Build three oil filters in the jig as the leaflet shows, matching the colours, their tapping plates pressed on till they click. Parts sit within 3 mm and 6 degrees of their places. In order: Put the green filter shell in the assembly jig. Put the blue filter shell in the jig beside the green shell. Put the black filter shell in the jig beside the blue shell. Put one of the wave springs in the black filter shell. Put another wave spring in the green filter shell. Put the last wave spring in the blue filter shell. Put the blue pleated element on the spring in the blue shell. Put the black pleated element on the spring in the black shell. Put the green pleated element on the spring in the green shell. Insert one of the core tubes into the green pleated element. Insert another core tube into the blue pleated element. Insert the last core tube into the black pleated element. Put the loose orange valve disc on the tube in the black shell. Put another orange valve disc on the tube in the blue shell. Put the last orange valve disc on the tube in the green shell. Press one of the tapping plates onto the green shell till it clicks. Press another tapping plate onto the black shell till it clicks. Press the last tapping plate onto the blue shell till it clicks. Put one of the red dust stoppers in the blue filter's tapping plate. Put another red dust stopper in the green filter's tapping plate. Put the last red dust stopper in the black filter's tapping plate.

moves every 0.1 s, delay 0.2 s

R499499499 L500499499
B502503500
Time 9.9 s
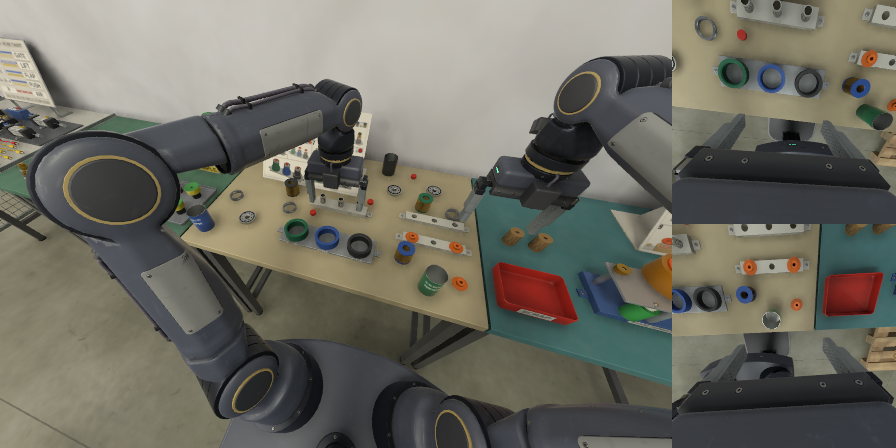C551 R579585315500600500596500474110e585537238 L502601346500600500596500474110e447537290

B509512498
R499500500 L498500500 B518524496
B526534495
B532542495
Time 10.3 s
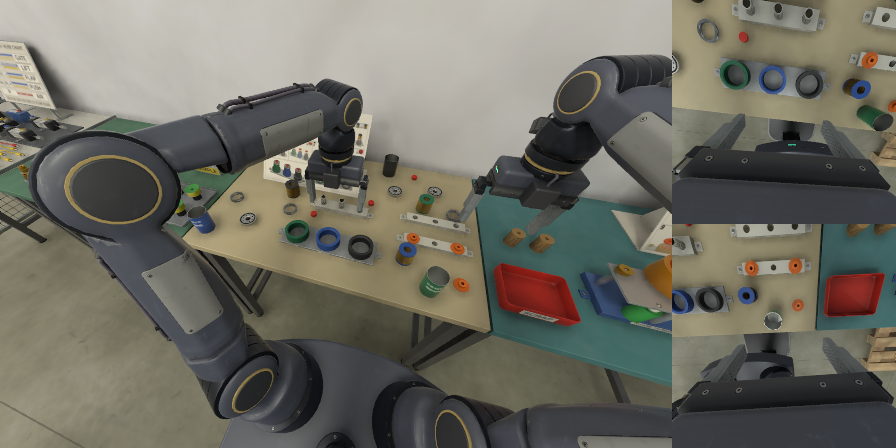C551 R579585316500600500596500474110e584537239 L502601346500600500596500473110e447537291

B535547494
B537550493
R498499500 B535546493
B532541494
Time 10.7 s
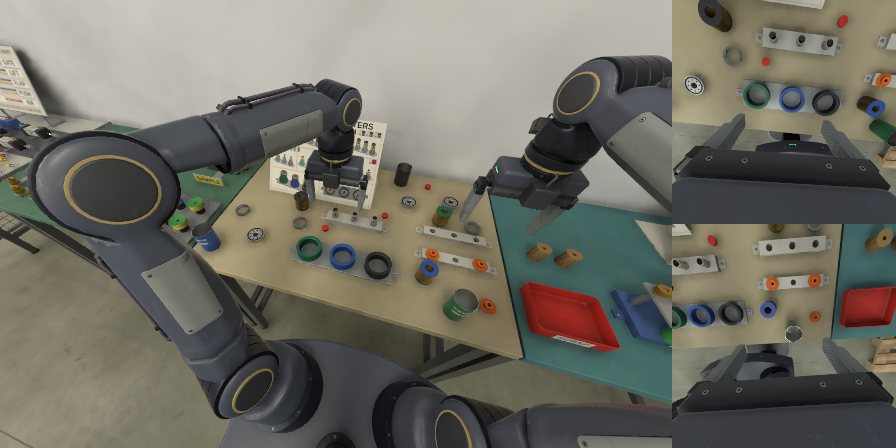C551 R579586316500600500596500474110e585537238 L502601346500600500596500474110e448537290

B526535495
B518524497
B509513498
hold
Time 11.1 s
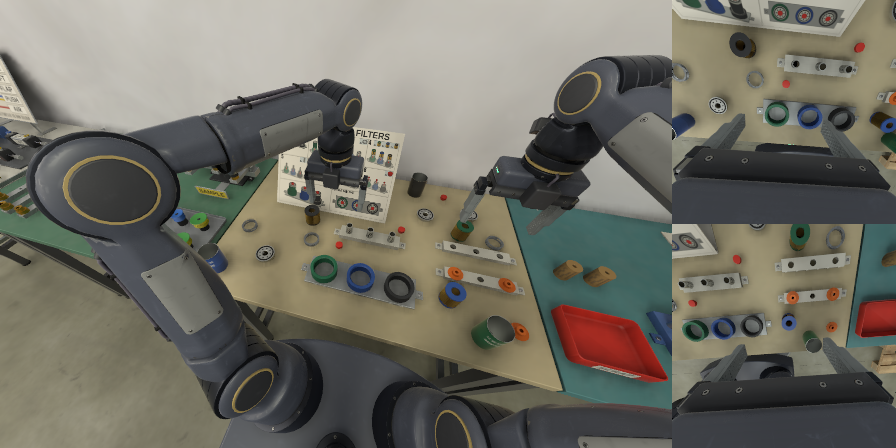C551 R579585315500600500596500474110e586537236 L502601345500600500596500474110e449537288

hold
hold
hold
hold
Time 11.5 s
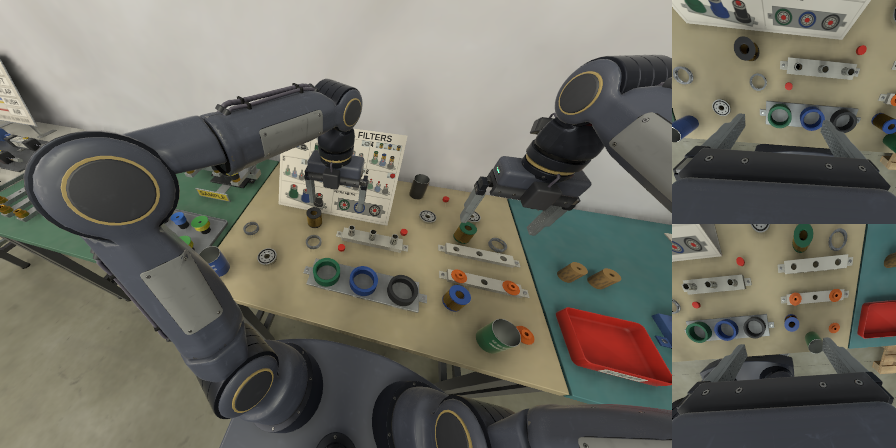C551 R579585315500600500596500474110e585537238 L502601346500600500596500474110e447537290

hold
hold
R503508491500500500494 L486499497500500500494
R508519482500500500488 L471500494500500500488
R512529472 L455499491
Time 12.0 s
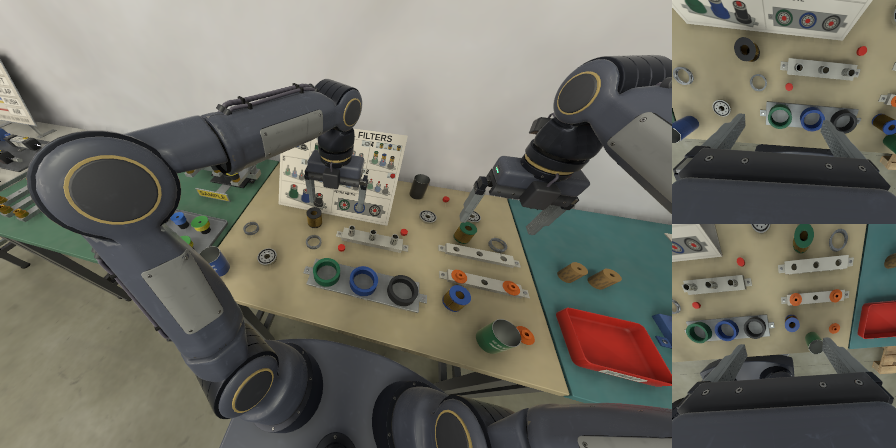C551 R579587314500600500596500474110e585537237 L500601345500600500596500473110e446537289

R515535467500500500489 L447499490500500500482
R517539464 L442499490
R517539464500500500494 L443500490500500500493
R517538464 L443500489
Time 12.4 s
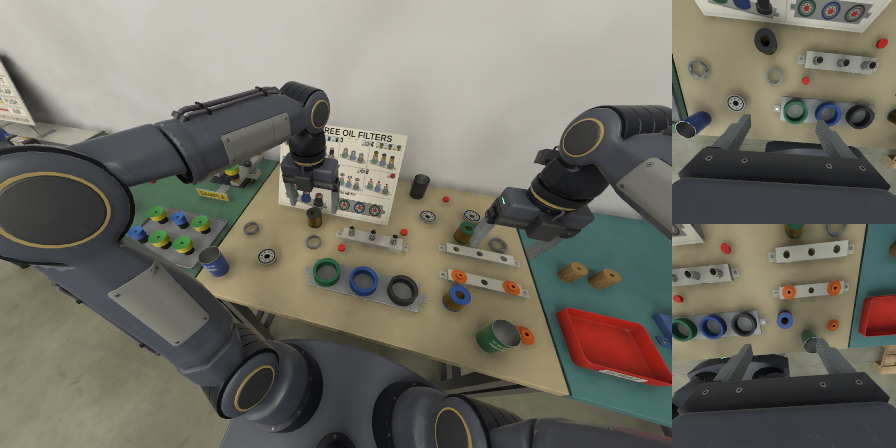C551 R586601302500600500596500474091e582537224 L479601342500600500596500474092e435536278

R517539464500500500497 L442500489500500500497
R517539465 L443499489
R516540467 L444499490
R512534475 L453499491
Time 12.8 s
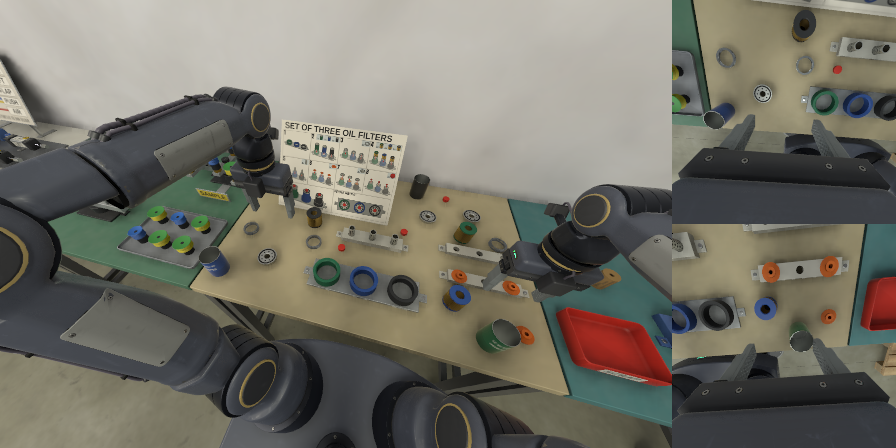C551 R593618287499600500596500474082e577538214 L455601338501600500596499473082e428537265

R508527483 L464500493
R504516491 L479500496
hold
hold
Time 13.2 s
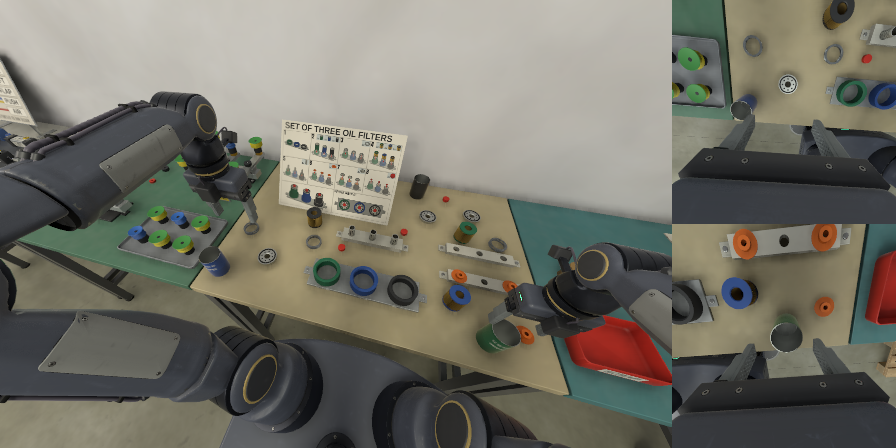C551 R597629280499600500596501474082e576538212 L440601336501600500596499474082e427538259

hold
hold
R500509500
R501519500
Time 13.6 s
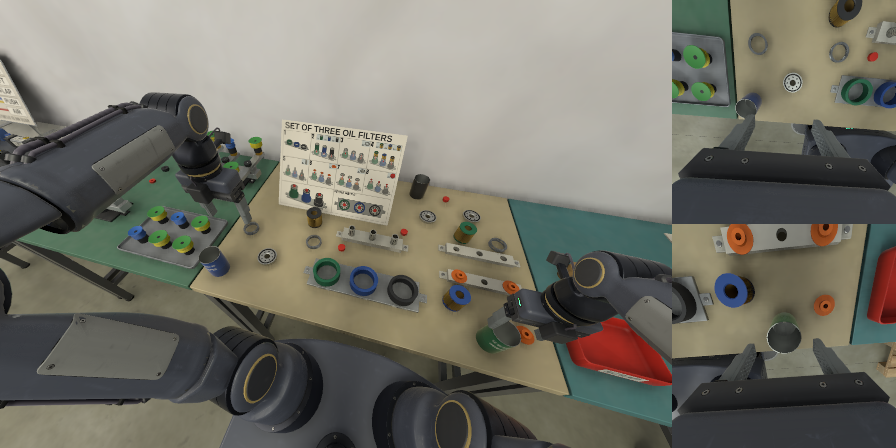C551 R597630280500600500596500474082e576538212 L440601336500600500596500474082e427538259

R501525500
R500526500
R500522500
R500516499
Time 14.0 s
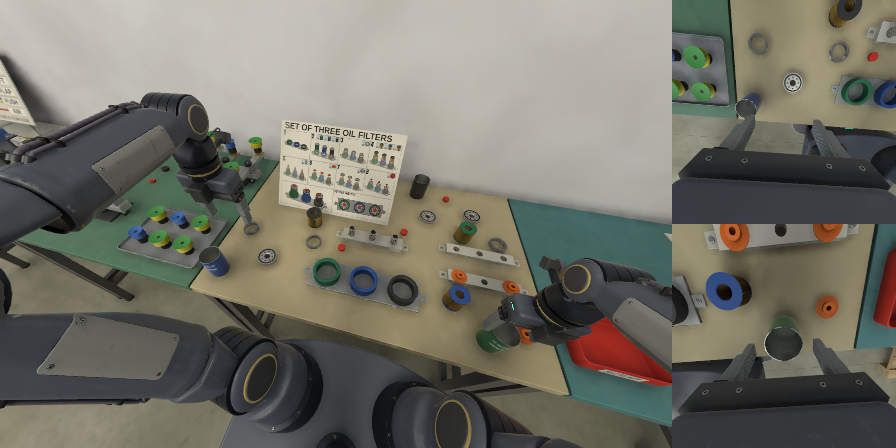C551 R597638280500600500596500474082e578537218 L440601336500600500596500474082e427538259

R500508499
hold
hold
R500500499500500500467
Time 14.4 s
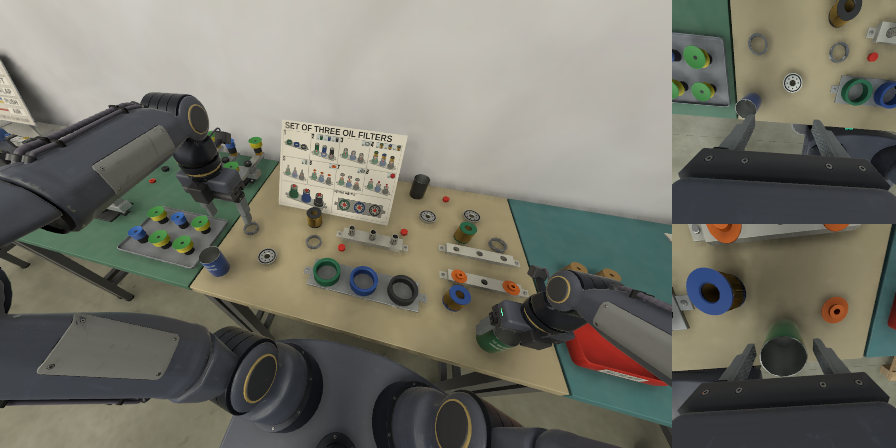C551 R597644280500600500596500474082e580537221 L440601336500600500596500474082e427538259

hold
hold
R500499500
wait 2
R499498500
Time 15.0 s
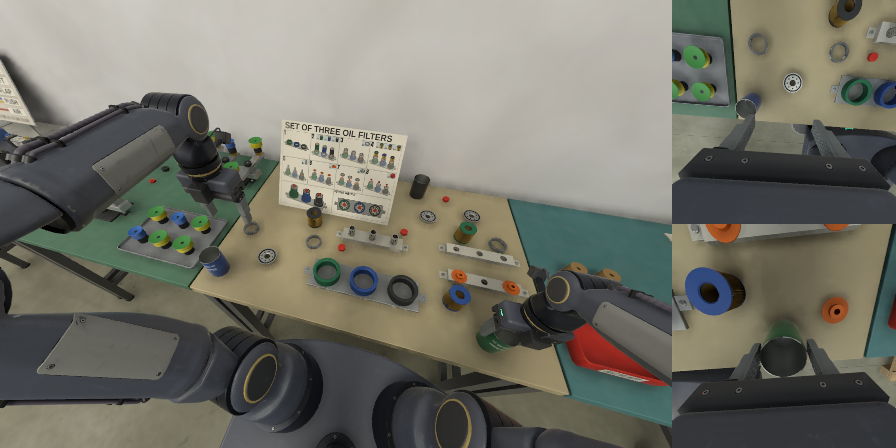C551 R597644280500600500596500474057e580537221 L440601336500600500596500474082e427538259

R496488501
R490478503
R476474510
R462478516
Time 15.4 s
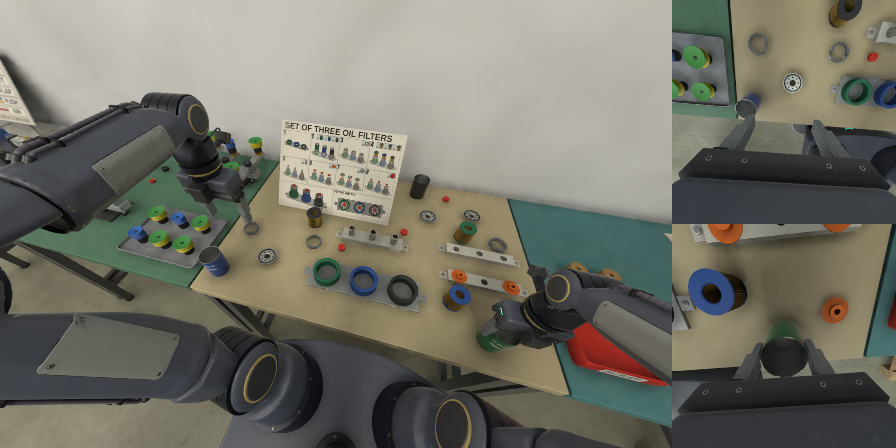C551 R596641280500600500596500474057e578537218 L440601336500600500596500474082e427538259

R453485521
R451492522
R450496522
R449497522
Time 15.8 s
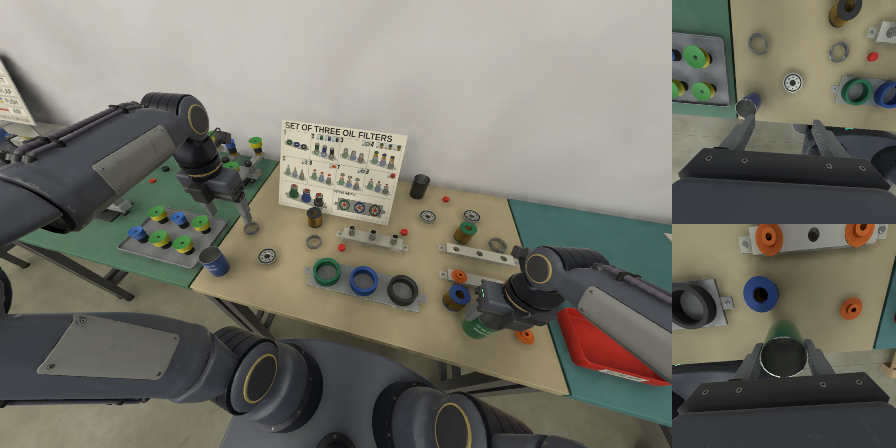C551 R577633289500600500596499474057e581537220 L440601336500600500596500474082e427538259

R449498522
R450498522
R449498522
R448498522
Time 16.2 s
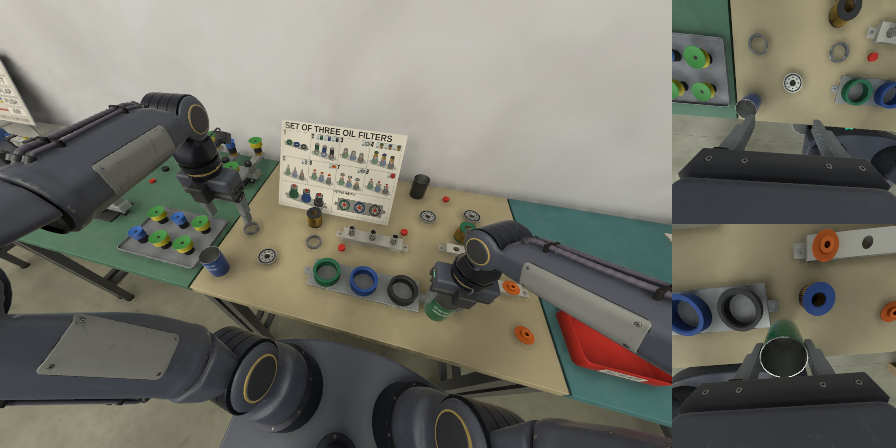C551 R559632297500600499596500474057e584537235 L440601336500600500596500474082e427538259

R449498522501500500500
R450498522
R450498521
R450497521
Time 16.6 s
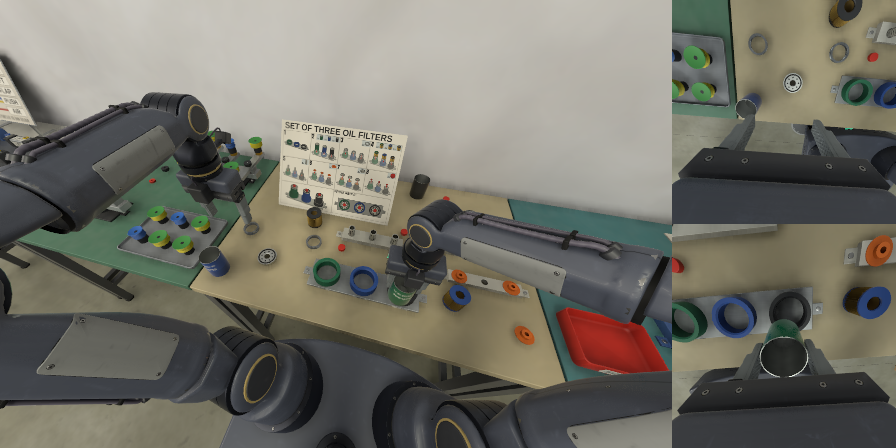C551 R537631307501600500596499473057e581538255 L440601336500600500596500474082e427538259

R449497522
R451498522
R451499521
R452500520
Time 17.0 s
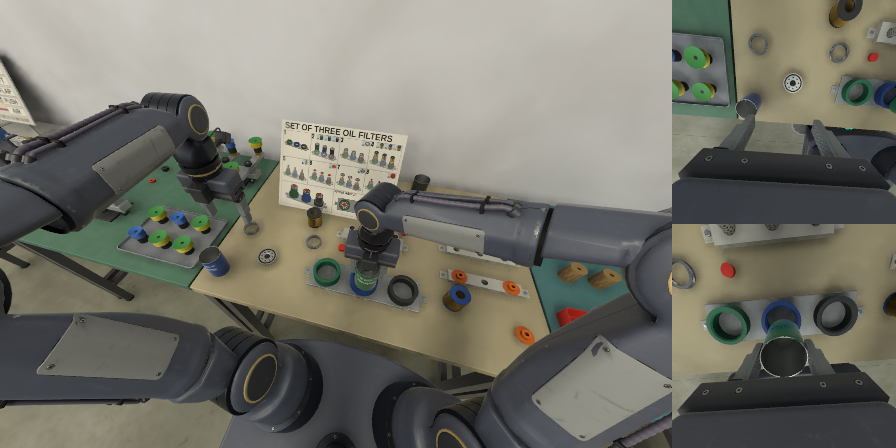C551 R516630317501600500596499474057e570542273 L440601336500600500596500474082e427538259

R460503517
R472505512
R485504506
hold
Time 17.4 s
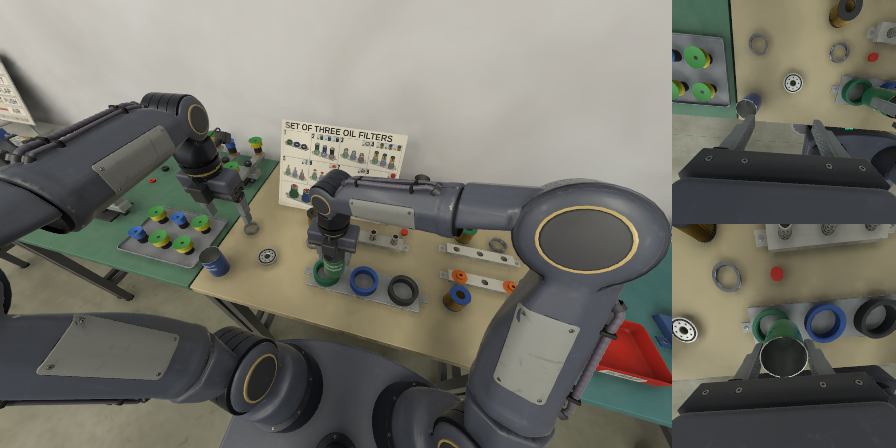C551 R497631325501600500596499474057e557547283 L440601336500600500596500474082e427538259

hold
hold
hold
hold
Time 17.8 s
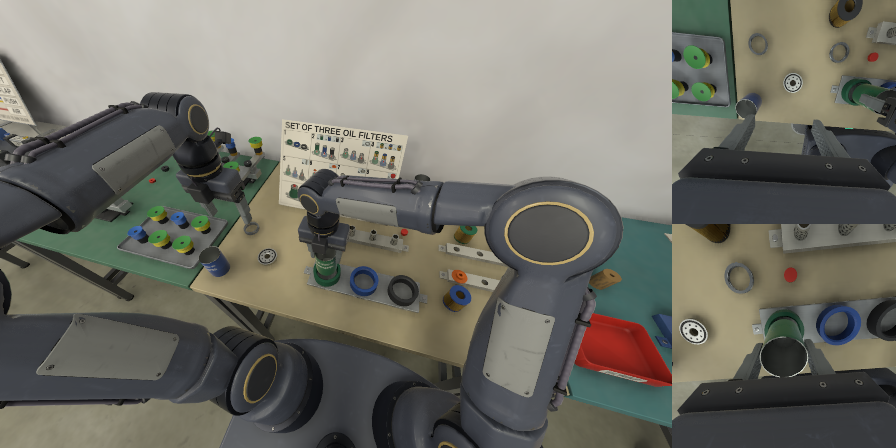C551 R495632326500600500596500474057e556547284 L440601336500600500596500474082e427538259

hold
R502498498
hold
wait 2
R500505499e501503505
